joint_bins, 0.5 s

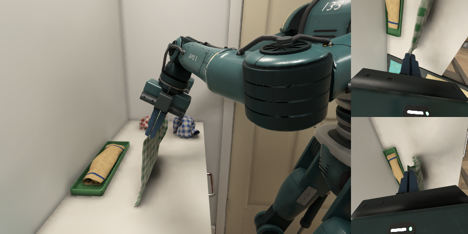R joints 61 32 -62 104 47 -95 150, 525 -132 983, 41 -2 -91, -91 1 -41, 2. L joints 75 35 -80 104 55 -86 -22, 522 121 983, 41 1 -91, -91 1 -41, 2. Torso joints 448. Base. Camera 397 663 1208, 11 -94 -32, -99 -12 0

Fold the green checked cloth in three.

149 128 130 133 113 133 129 3 145 129 135 134 108 128 129 0 128 128 128 128
